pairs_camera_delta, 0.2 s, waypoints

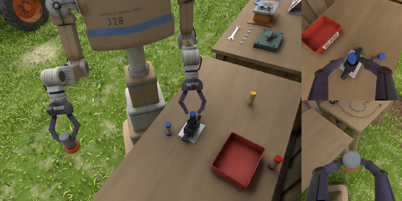R -326 145 766, 13 98 16, -99 12 4, 33, tips 0 -26 145, 0 24 145. L 191 47 897, 8 98 19, -99 6 9, 38, tips 0 28 146, 0 -26 146. Base. Camera 1711, -11 -66 -74

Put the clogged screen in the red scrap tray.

R: position x=+0 y=+0 z=+0 rotation rx=+0.0 ry=+0.0 rz=+0.0 grip=-15 thumb thumb_x=+0 thumb_y=+27 thumb_z=-11 index index_x=+0 index_y=-37 index_z=-18 | L: position x=+0 y=+9 z=+2 rotation rx=-0.2 ry=+0.0 rz=+0.1 grip=+3 thumb thumb_x=+0 thumb_y=+1 thumb_z=+0 index index_x=+0 index_y=-2 index_z=+0 | base forward=+0 left=+0 turn_left=+0.0
